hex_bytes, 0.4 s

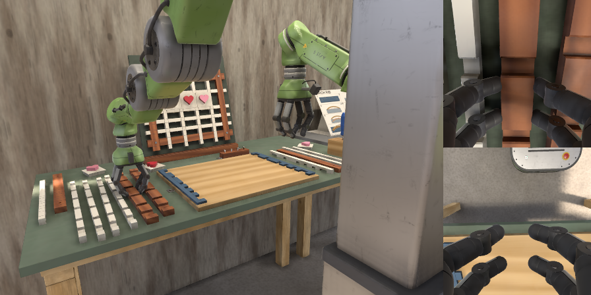R 202 161 821, 0 100 0, -87 0 -49, 23, tips 18 -20 146, 18 19 147, -18 19 147, -18 -19 147. L -304 350 882, 0 100 0, 87 0 50, 26, tips 18 21 146, 18 -21 146, -18 -21 146, -18 21 146. Base. Camera 1210, -1 24 97, 100 3 0

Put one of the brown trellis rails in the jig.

800800800800800800D178008008008008008008008008008008008007F07FF7EF800800800E9B80081580D8007DF81D8007D981D80082A81C800800800
